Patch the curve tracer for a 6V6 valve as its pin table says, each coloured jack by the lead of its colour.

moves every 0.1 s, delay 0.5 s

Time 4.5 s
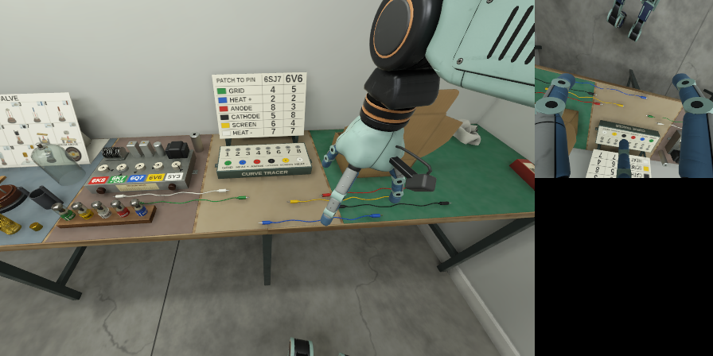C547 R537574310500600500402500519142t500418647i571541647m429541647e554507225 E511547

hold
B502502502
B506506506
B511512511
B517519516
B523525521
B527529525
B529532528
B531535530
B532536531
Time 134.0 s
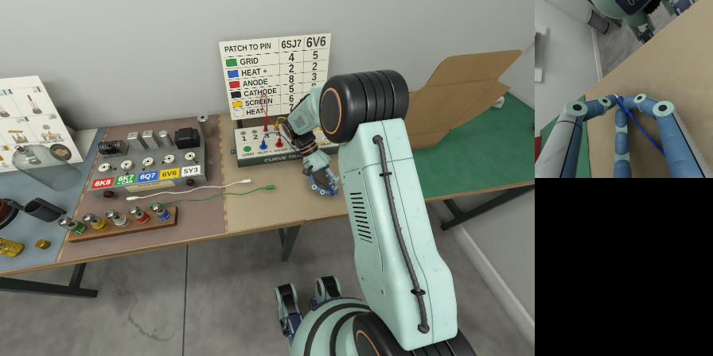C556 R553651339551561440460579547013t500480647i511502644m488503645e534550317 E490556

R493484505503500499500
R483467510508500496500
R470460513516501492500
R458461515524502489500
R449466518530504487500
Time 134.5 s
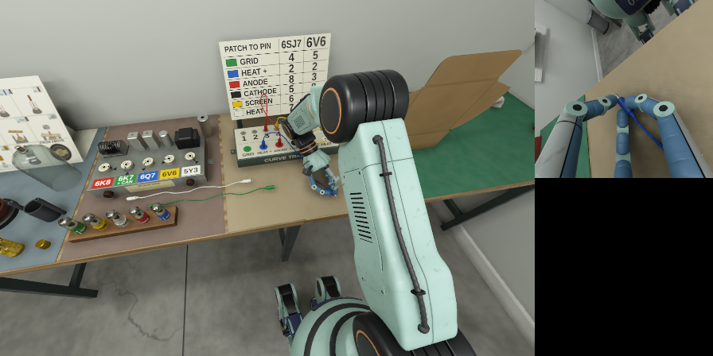C556 R553651339551561440460579547013t500481647i512503645m489504645e534550317 E490556

R445473521533506487500
R449480526534510490500
R454483531535513493500
R461487535535516495500
R465490538535518498500
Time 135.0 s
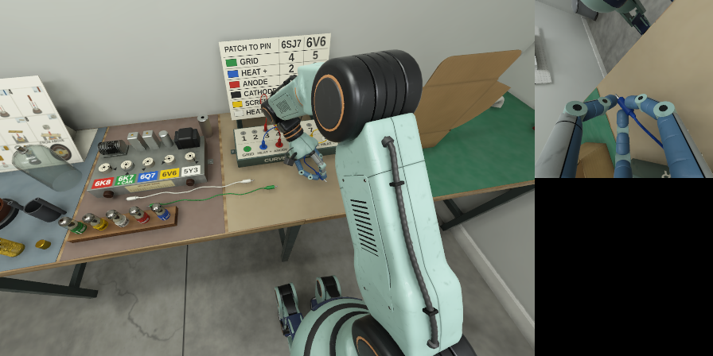C556 R535632347560570462474562574013t500481647i512503645m489504645e525538306 E490556

R469492539535519500500
R470492540535520501500
R471492541534520503500
R471492542534520506500
R471493542534520508500
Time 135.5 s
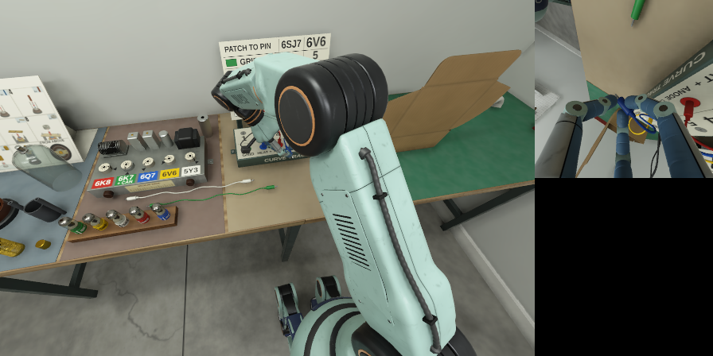C556 R511624365564576494503506600013t500481647i512503645m489504645e515540303 E490556

R470496543533519509500
R471510542530518510500
R474524538526516509500
R484533524517510505500
R495535509507504502500
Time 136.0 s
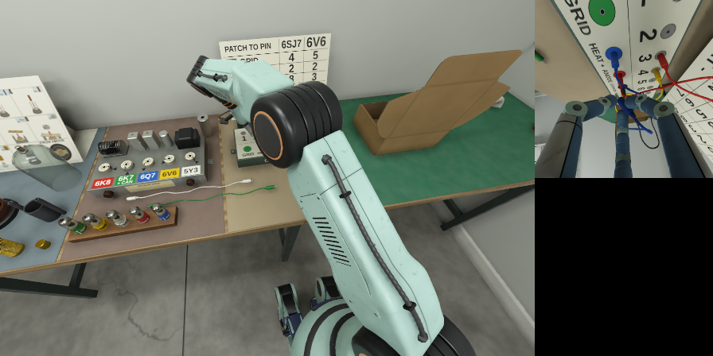C556 R494619388561577520541449575013t500481647i512503645m489504645e506553307 E490556

R501523499
R502510493
R501502494
hold
R501501500500500500500
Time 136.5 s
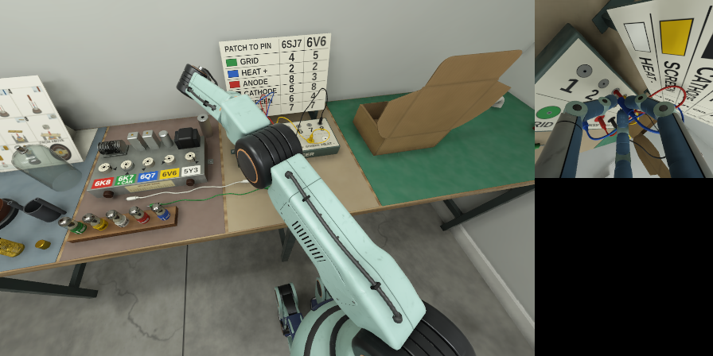C556 R483631403558574534563433540013t500481647i512503645m489505645e498576312 E490556

hold
R500500499
hold
hold
R499502500
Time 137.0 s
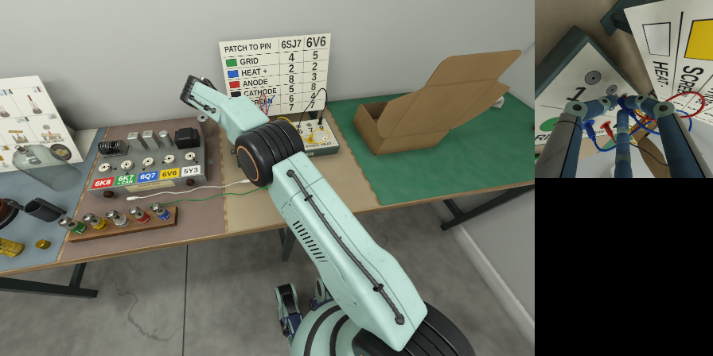C556 R483633402557574535563433540013t500481647i512503645m489505645e499571311 E490556

R498504500501500499500
R499505500
R500505500
R500505500
R500506500
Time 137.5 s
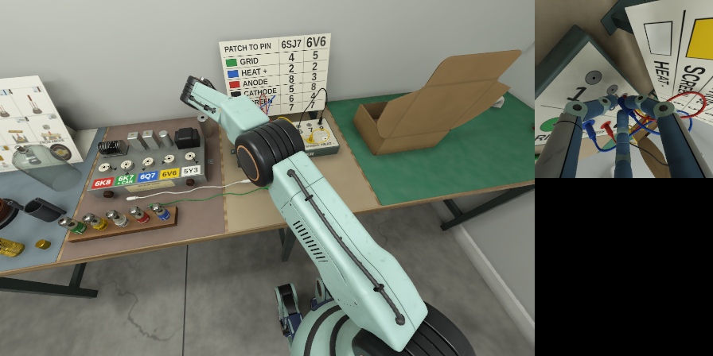C556 R483633401557574535563433540013t500481647i512503645m489505645e499571311 E490556

hold
hold
hold
hold
hold
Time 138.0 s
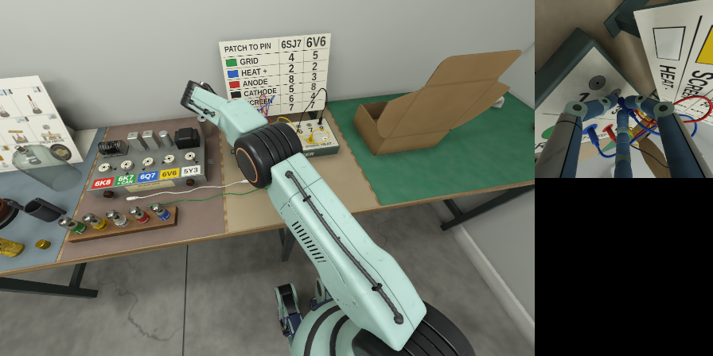C556 R483636401558573535562432539013t500481647i512503645m489505645e498573311 E490556

R500501500499499500500
R500501500498498499500
R500503500
R499504500
R500505500
R500505500
R500504500
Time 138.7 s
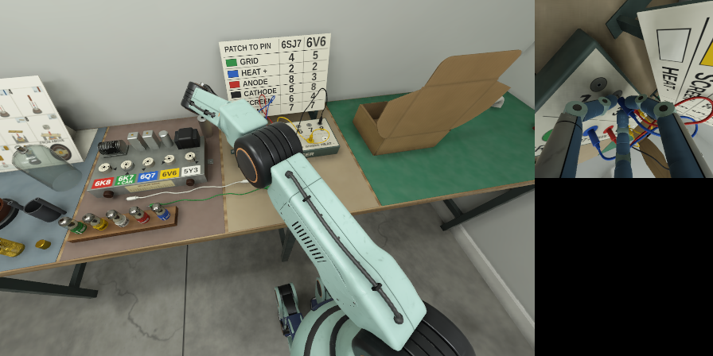C556 R483637401558574535561432541014t500481647i512504645m489505645e498573312 E490556

R500503500
hold
hold
R501502501i495499498m505499498
R501501501499500501500t500499500i499500500m501500500
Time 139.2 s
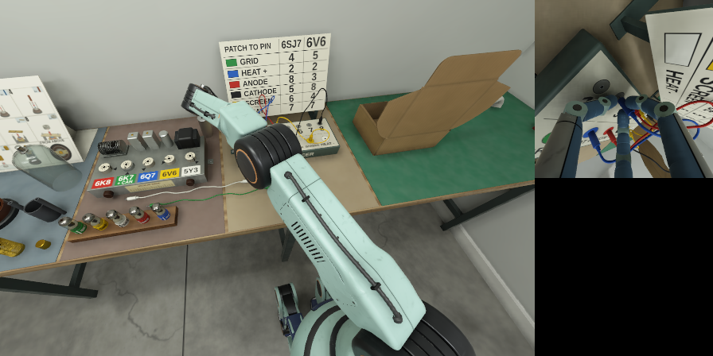C556 R483638401558573535561432541014t500481647i512504645m489506645e498574312 E490556

R502499501496501507500t500498500i502501500m498501500
R503498501493501513500t500495500i503502500m497502500
R504497502492501515500t500497500i503502500m497502500
R503497502491501515500t500498500
R503496503491501516500i503503500m497502500
R503497502491501516500i503503501m497502501
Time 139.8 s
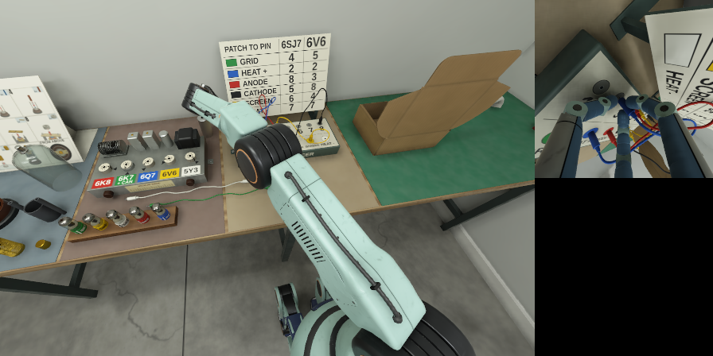C556 R483638402555577533564436543016t500480647i513505646m487507646e499573312 E490556

R504498502491501516500i503503501m497502501
R504498502492501515500i502502501m498502501
R502499502495500509500i501502500
R500499501498500503500m499501500
hold
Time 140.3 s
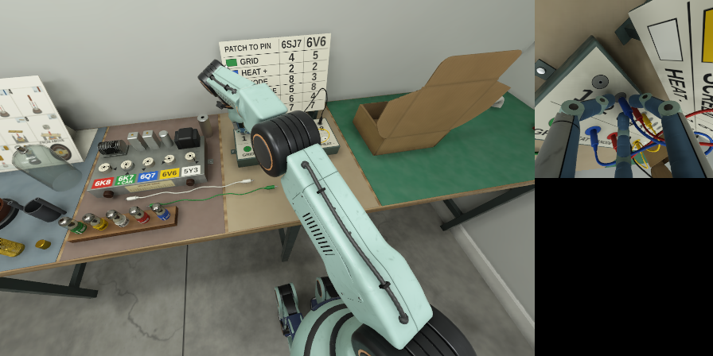C556 R484637402531593518579464549025t500477647i517508646m483509646e508568316 E490556

hold
hold
hold
R501501500t500505500i496498500m504498500
hold
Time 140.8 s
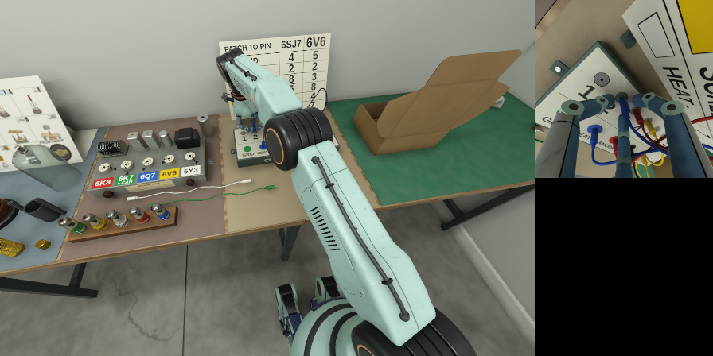C556 R484636403518598511583479551029t500477647i519511646m481511646e512569318 E490556

Rt500505500i496498500m504498500
Rt500505500i496498500m504497500
Rt500505500i496498500m504497500
Rt500505500i496498500m504497500
Rt500505500i496497500m505498500
Rt500505500i496497500m505498500
Rt500506497i493496496m508496496
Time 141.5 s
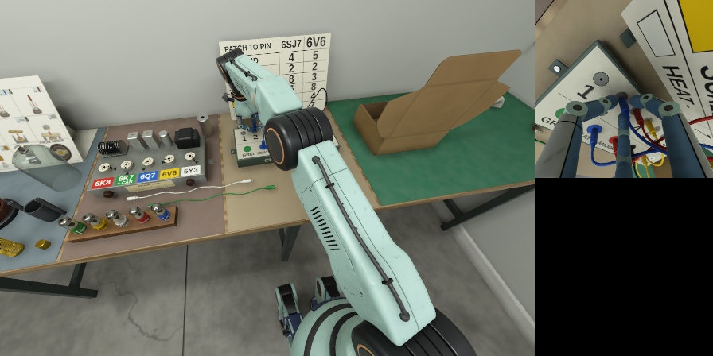C556 R484637403518598511583479551019t500482647i515509646m485509647e512569318 E490556

R500501500t500516490i480488485m521488485
R500504500t500525482i469482473m531482472
R500506500t500527481i467481471m533481470
R501508500
R501510500m532481471
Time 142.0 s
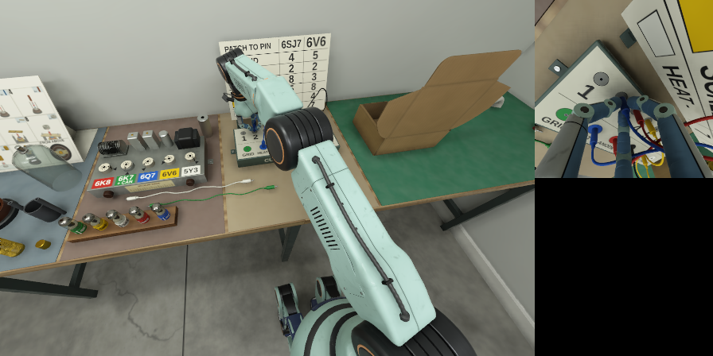C556 R484637403518598511583479551010t500488648i512507648m489507648e512569318 E490556

R501512501t500525483
R500512501
R501511501
hold
R501506501
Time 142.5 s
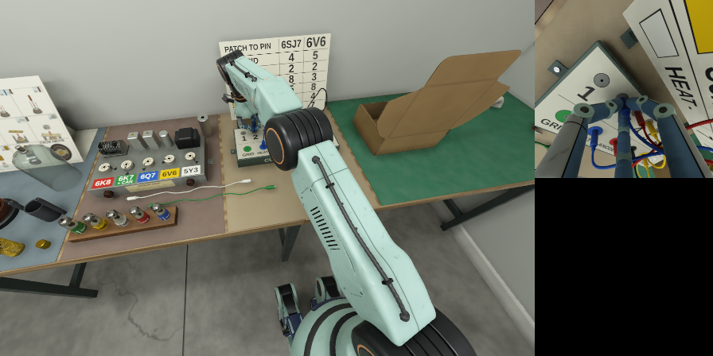C556 R484638403518598511583479551006t500490645i510506646m491506646e512569318 E490556

R501502501
R501499501
R501498501
R501497501
hold
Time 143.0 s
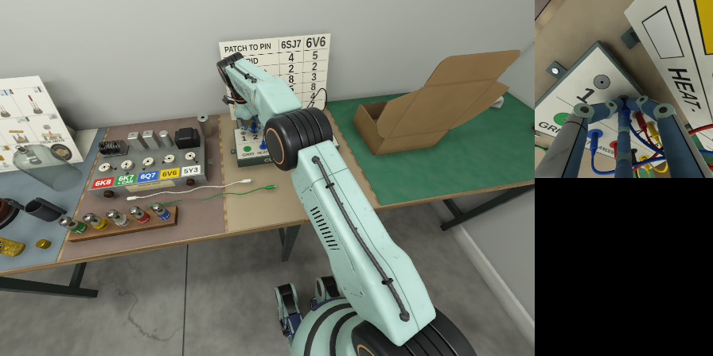C556 R484639403518598511583479551006t500491645i510507646m490506646e512569319 E490556

hold
hold
R500499500t500514492i482490488m518490488
Rt500501500i499500500m501500500
Rt500498500i502501500m498501500
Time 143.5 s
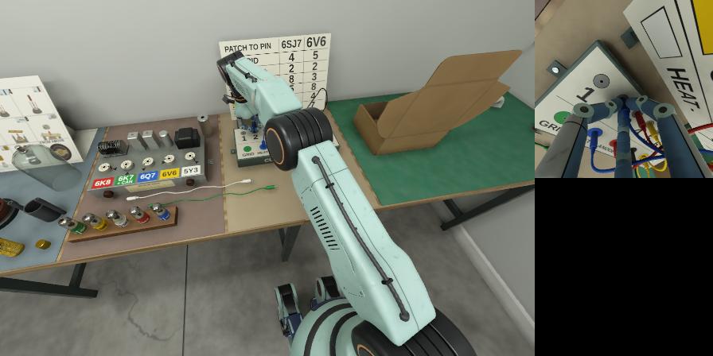C556 R485639402518598510583479551006t500490646i510506646m490505646e512569318 E490556

Rt500496500i503502500m497502500
R501498500t500492499i507504499m493504499
R501493500t500491500i507504500m493505500
R501479498t500494500i504502500m495503500
R501463496t500498501i502501501
R502449494
R503442493500498500500
R504438490500487497500
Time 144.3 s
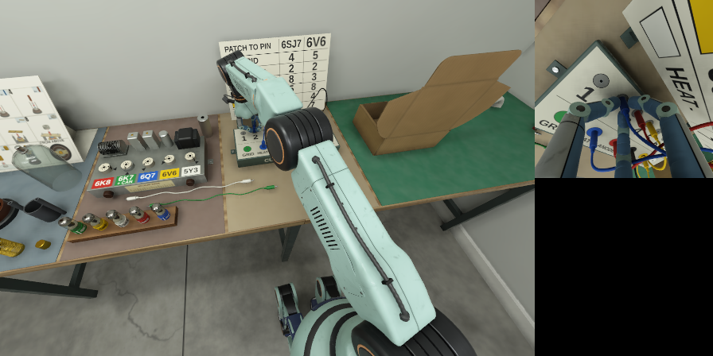C556 R485638402518598511583479551020t500482646i516509646m485508646e512568318 E490556

R505441485500475493500
R507456475496469489500
R510474465491466486500
R511495462487467485500
R510507463485468485500
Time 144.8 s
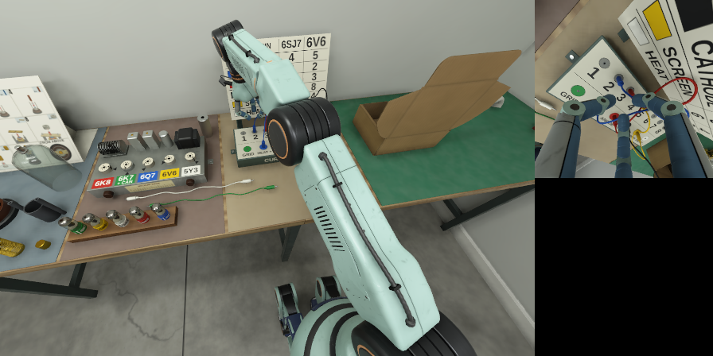C556 R486613400518598512581479554027t500479647i519511647m481510646e513558314 E490556

R510514465483468485500
R509516467483468486500
R508517468482468486500
R508516468482469486500
R508515469481470487500
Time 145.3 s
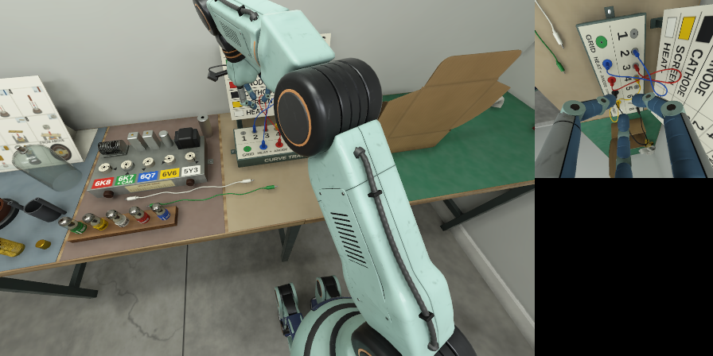C556 R491598384531594513531477592027t500479647i519511647m481510646e516537300 E490556

R508516470480470488500
R507518470480469488500
R506520471479470487500
R505523473479471487500
R503527474478472487500
